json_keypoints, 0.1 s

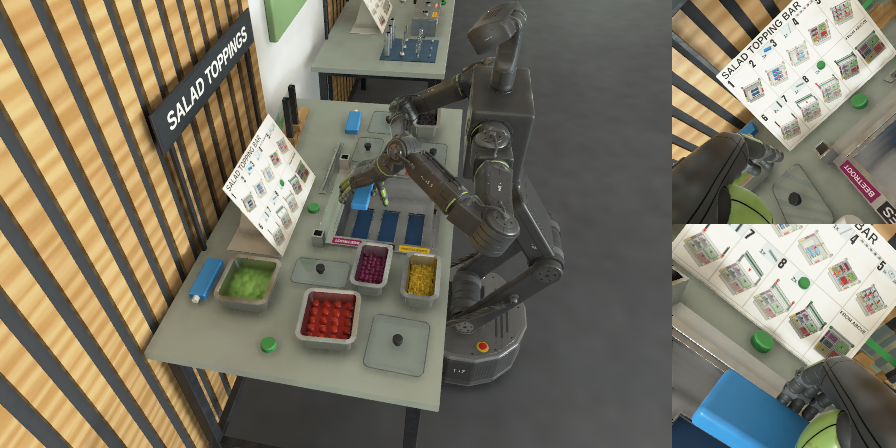R 420 78 907, 14 0 -99, 99 0 14, 50, tips 15 13 125, 21 78 126, 4 78 126, -13 79 122, -27 74 110. L 363 338 1099, 1 0 -100, -99 14 -1, 96, tips 15 12 123, 21 -106 124, 4 -106 125, -13 -107 122, -28 -104 102. Base. Camera 172 1399 2019, 19 -70 -68, -98 -21 -5
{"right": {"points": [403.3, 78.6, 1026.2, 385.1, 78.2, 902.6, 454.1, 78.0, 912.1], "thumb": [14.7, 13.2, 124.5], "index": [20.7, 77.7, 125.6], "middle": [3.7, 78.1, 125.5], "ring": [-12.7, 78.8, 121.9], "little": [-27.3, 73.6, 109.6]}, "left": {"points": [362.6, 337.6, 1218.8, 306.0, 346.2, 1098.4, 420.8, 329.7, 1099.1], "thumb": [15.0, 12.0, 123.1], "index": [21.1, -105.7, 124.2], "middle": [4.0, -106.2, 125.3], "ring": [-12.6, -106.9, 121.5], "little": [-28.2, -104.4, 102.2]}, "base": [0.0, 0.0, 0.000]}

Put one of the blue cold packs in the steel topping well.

{"right": {"points": [406.6, 83.6, 1004.2, 395.4, 84.1, 881.7, 449.3, 83.4, 888.8], "thumb": [15.7, 43.2, 117.6], "index": [20.3, 61.5, 122.7], "middle": [4.0, 68.9, 123.4], "ring": [-12.6, 74.5, 120.9], "little": [-27.2, 73.4, 109.6]}, "left": {"points": [362.5, 337.4, 1218.7, 305.9, 346.0, 1098.3, 420.7, 329.6, 1099.0]}, "base": [0.0, 0.1, 0.000]}
